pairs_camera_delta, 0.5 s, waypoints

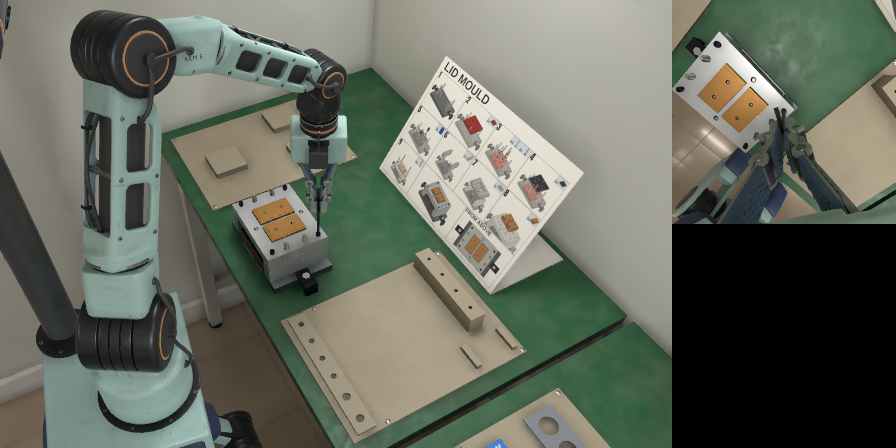R -33 -41 1251, -2 68 73, 100 0 3, 4. Base. Camera 1059, 1 -68 -73

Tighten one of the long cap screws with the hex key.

position x=+0 y=-4 z=-3 rotation rx=+0.4 ry=-6.8 rz=-7.3 grip=-4 | base forward=+0 left=+0 turn_left=+0.0
